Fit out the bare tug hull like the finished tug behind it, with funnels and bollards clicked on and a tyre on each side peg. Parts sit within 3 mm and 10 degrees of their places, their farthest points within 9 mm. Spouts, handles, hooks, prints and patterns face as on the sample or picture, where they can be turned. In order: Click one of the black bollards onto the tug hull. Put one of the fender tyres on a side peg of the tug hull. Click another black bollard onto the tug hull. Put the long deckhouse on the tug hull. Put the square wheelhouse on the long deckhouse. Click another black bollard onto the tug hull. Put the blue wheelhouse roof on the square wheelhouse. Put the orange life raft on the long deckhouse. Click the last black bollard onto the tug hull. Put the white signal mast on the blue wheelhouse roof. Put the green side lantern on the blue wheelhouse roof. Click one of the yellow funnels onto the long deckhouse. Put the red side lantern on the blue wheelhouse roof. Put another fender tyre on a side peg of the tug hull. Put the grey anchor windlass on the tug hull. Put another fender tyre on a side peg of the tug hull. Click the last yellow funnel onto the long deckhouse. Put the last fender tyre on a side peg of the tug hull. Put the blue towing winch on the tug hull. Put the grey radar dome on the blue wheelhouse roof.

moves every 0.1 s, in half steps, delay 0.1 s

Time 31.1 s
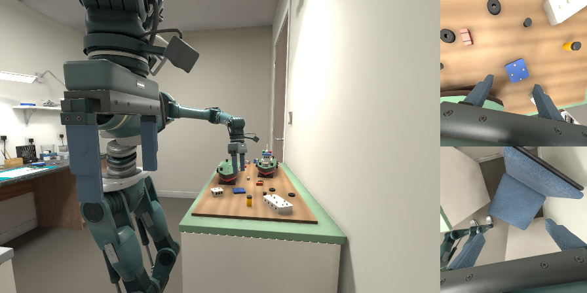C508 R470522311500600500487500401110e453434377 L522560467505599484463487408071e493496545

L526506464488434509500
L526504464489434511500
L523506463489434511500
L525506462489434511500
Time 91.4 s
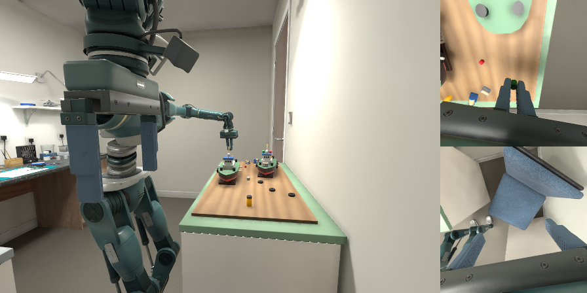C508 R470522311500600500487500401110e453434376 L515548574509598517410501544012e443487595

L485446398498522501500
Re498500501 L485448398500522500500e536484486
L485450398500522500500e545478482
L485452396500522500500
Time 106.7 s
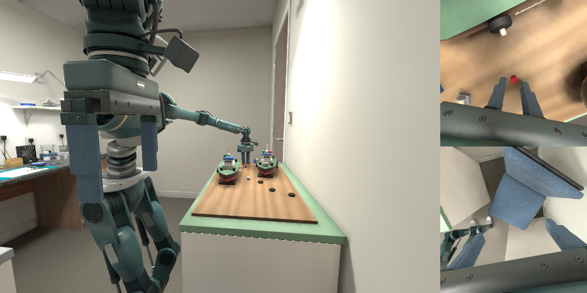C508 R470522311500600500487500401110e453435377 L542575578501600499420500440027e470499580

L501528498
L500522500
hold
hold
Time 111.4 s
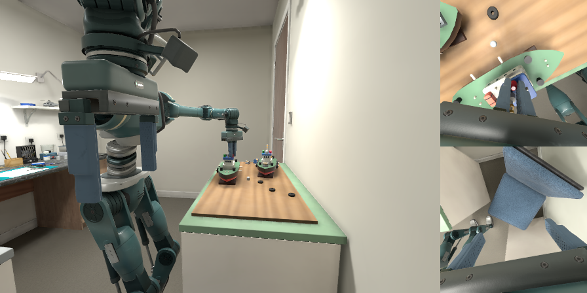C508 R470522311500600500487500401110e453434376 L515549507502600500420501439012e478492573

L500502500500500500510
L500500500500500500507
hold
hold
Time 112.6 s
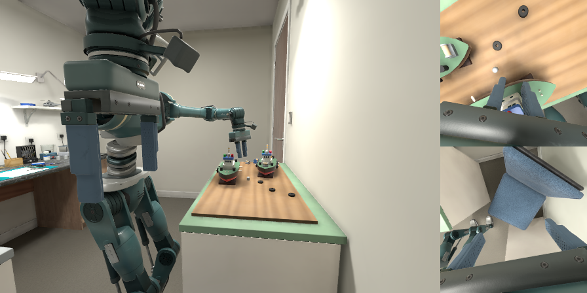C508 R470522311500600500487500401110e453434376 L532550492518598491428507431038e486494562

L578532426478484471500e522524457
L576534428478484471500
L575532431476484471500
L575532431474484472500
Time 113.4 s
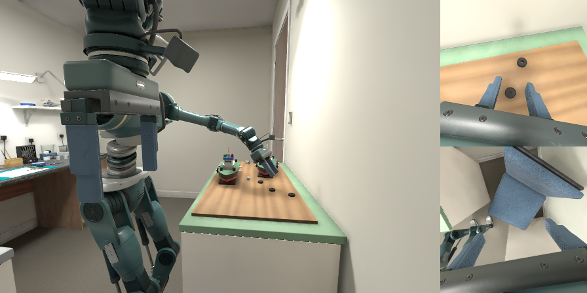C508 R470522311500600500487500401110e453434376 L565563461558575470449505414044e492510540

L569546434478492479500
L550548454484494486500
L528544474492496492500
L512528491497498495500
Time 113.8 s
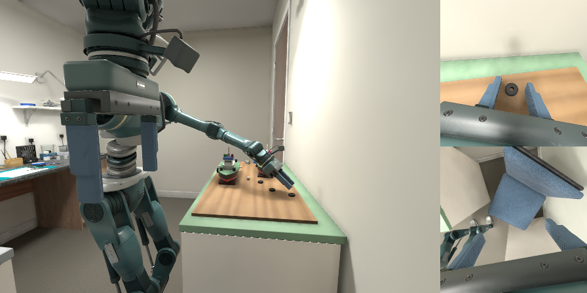C508 R470522311500600500487500401110e453434376 L575572451567566465453500412044e492517528

hold
hold
hold
L500512500
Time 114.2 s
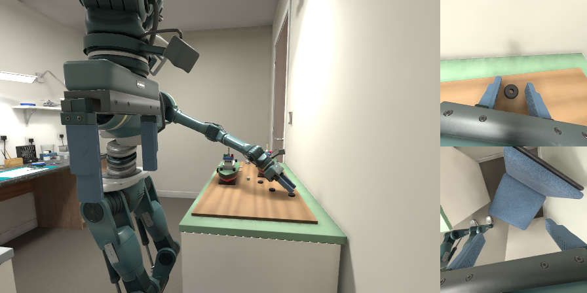C508 R470522311500600500487500401110e453434376 L576574451568564464453500411044e491520525

L500522500
L499522498498500501500e499502490
L500516500e500500494
hold
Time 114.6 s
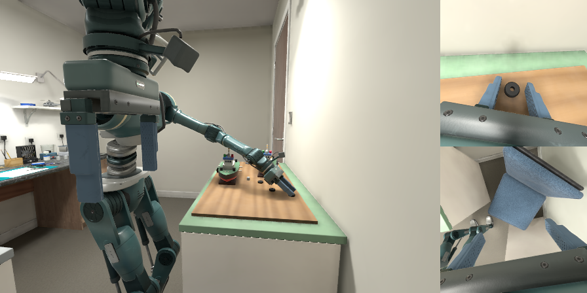C508 R470522311500600500487500401110e453434376 L576578451568564464454499411044e490520523

hold
L500504500501500502460
L500504500501500502460
L500504500500500500460
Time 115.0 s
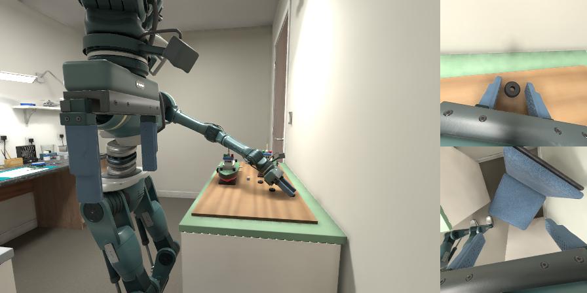C508 R470522311500600500487500401110e453434376 L576578451568564464454499411034e490520523

L500502500500500500466
hold
hold
hold
hold
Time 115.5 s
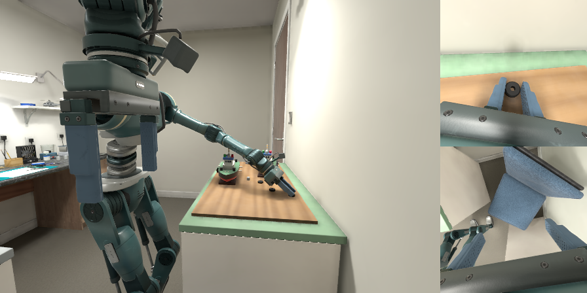C508 R470522311500600500487500401110e453434376 L576578451568564464454499411027e490521523

L499480502
L499454502
L499422504
L491406504496498501500
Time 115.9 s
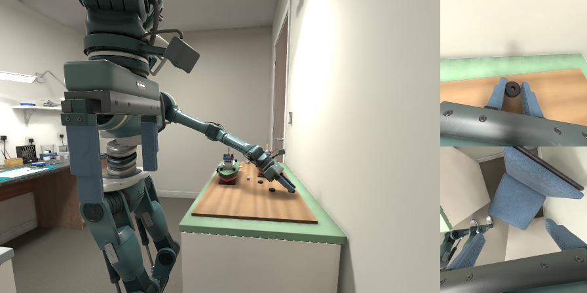C508 R470522311500600500487500401110e453434376 L576572451568564464454499411027e491519525

L484396510482486509500
L473396515467476515500
L462404522456468520500e492486564
L451416527450466523500
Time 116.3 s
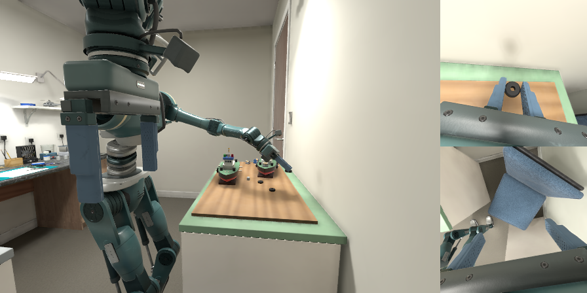C508 R470522311500600500487500401110e453434376 L570548454568562461468477408027e492512538

L440430532447466526500
L433446536448466528500
L431464537449466528500
L429476537449466528500
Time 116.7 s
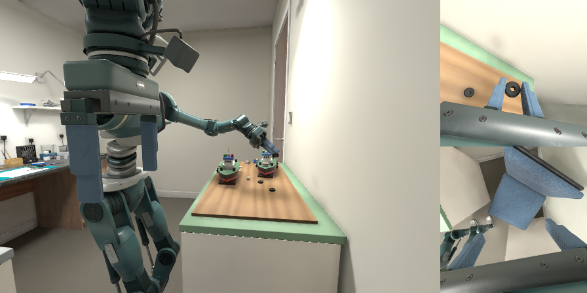C508 R470522311500600500487500401110e453434376 L557536462567559455498440420027e485516552

L427486538450468530500e453528558
L427494538449470532500e449526557
L430498539449470532500e444526554
L434500540449470532500e442526553
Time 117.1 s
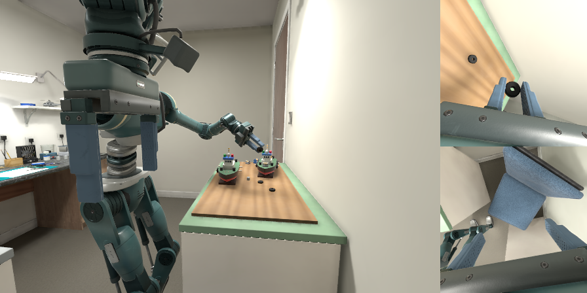C508 R470522311500600500487500401110e453434376 L542533470565555449529419450027e475522564

L437496542451470534500e439520551
L438496541451470534500e437514552
L441494544451472536500
L444496546450472536500
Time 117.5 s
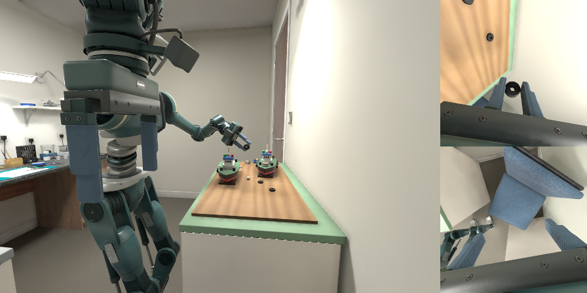C508 R470522311500600500487500401110e453434376 L528532479564551443556418489027e461524575

L449494549450474538500
L449494549452474538500e418490551
L452492552452474538500e411496540
L457494555452476538500e410478542
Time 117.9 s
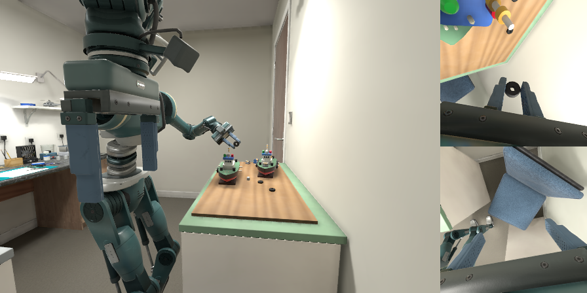C508 R470522311500600500487500401110e453434376 L517531489563547438574439529027e444523586

L464496551459480534500e425450545
L470496543466484530500e440440539
L473494538470484527500e441458526
L474494542468484527500e430488510
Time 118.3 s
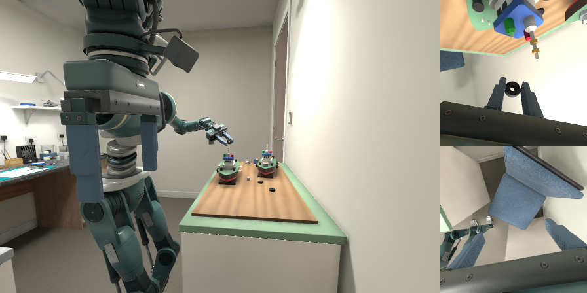C508 R470522311500600500487500401110e453434376 L511530498561544434579465549027e433514593

L475496548466484530500e420510503
L475498552465482532500
L471498562460480537500
L467498569457480540500
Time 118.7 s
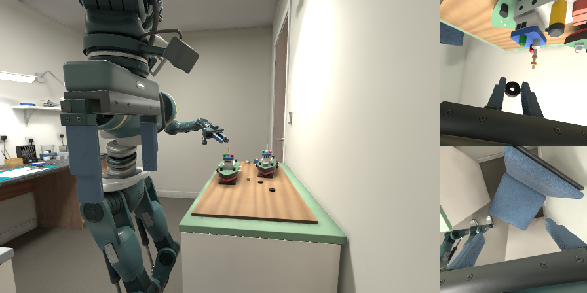C508 R470522311500600500487500401110e453434376 L504529510559539430575503566027e411517592

L465504571455482543500
L465512571454482545500
L465522571455482547500
L467536569455484547500
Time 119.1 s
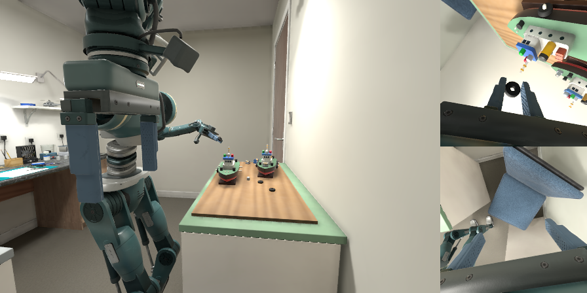C508 R470522311500600500487500401110e453434376 L497531525557534426558547566027e393524583

L470558560455484547500
L477578547457486549500
L487594528457486549500
L493604514460488546500e505522486
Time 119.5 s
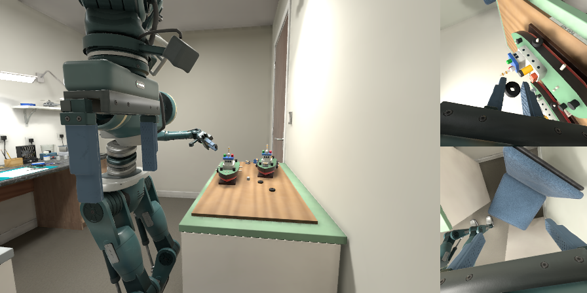C508 R470522311500600500487500401110e453434376 L492543535555529422533579552027e386526579

L499608504467490540500e515528486
L502600499475492531500e520528489
L506578498486496518500e520526491
L510552497e519522493
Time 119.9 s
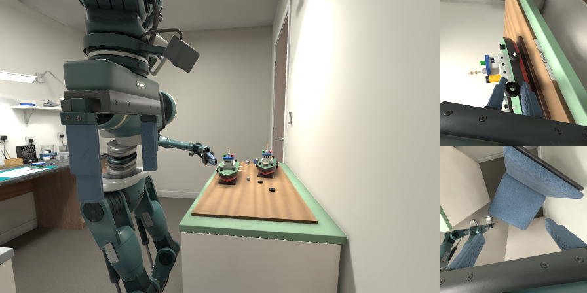C508 R470522311500600500487500401110e453434376 L492566536553525419506594533027e390533575

L508524498e512510497
L502508499e502502499
Le498500501
hold
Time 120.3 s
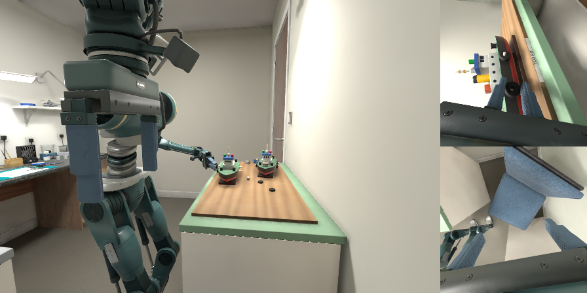C508 R470522311500600500487500401110e453434376 L493569535553525419506594533027e391535575

hold
hold
L501498502
hold
hold
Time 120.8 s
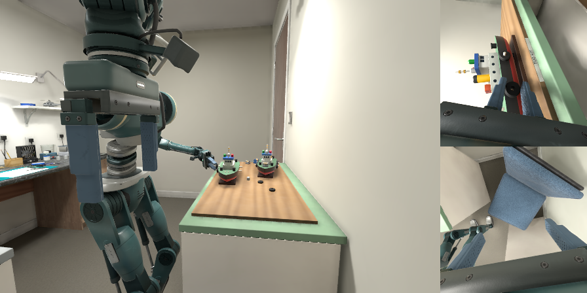C508 R470522311500600500487500401110e453434376 L493569536553525419506594533027e391535575

L502502499501500502500
L505502497
L512502497
L516500498
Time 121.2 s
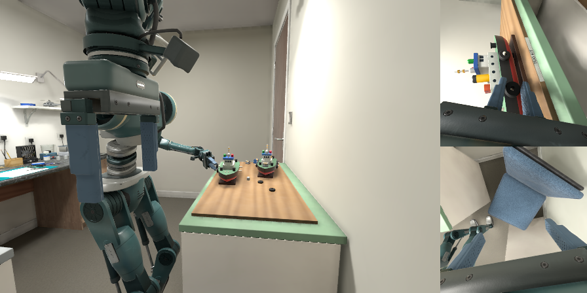C508 R470522311500600500487500401110e453434376 L494569535553526419505594533027e392535576

L520500497
L522500496e524498512
L516500498
hold
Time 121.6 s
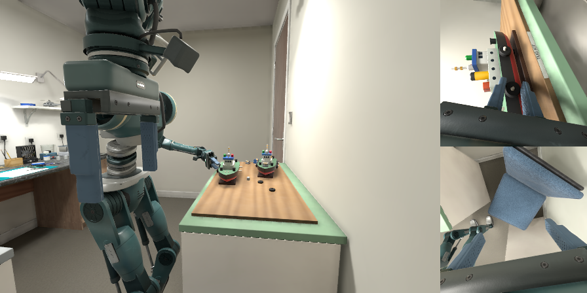C508 R470522311500600500487500401110e453434376 L498569535553526419505594533027e397535578

L500500500500500500500
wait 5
L500502500
hold
hold
L500500500500500500510
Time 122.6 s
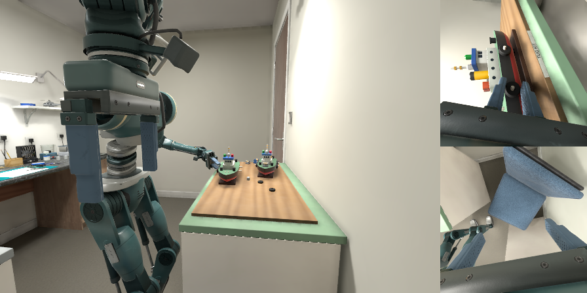C508 R470522311500600500487500401110e453434376 L498569535553526419506594533027e397535577

L500500500500500500507
hold
hold
L499498502500500500508
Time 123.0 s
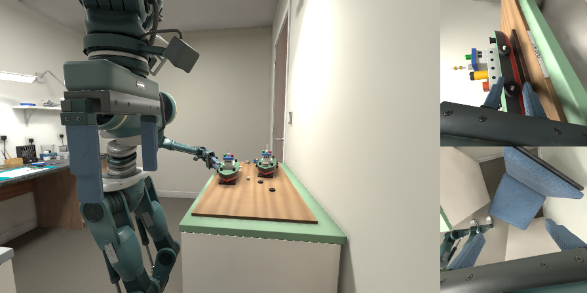C508 R470522311500600500487500401110e453434376 L498569535553526419506594533034e397535577

L490492515
L481482530
L482462527508504492500
L492448517518506483503
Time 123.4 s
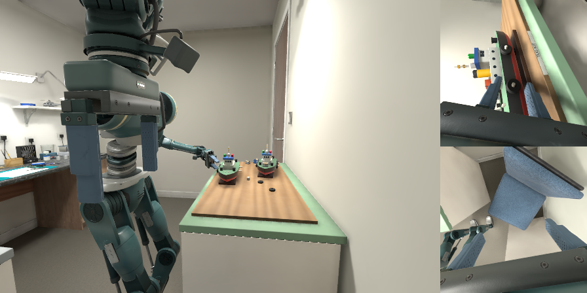C508 R470522311500600500487500401110e453434376 L496567539553526419506594534042e394532579

L502452506530510471500
L506466500539514461500
L508476500545518457500e500500500
L508480500546520457500
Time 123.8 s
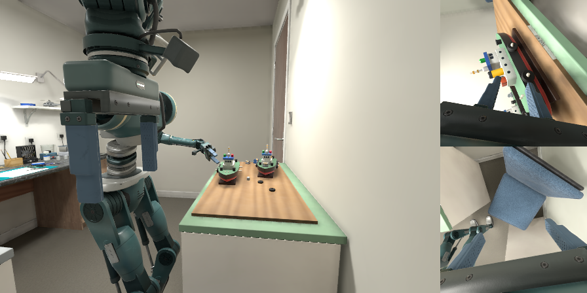C508 R470522311500600500487500401110e453434376 L496558540553533422530579553045e392529580

L509480502546520457500
L507482502547522459500
L507484502545524459500
L508484500545526459500
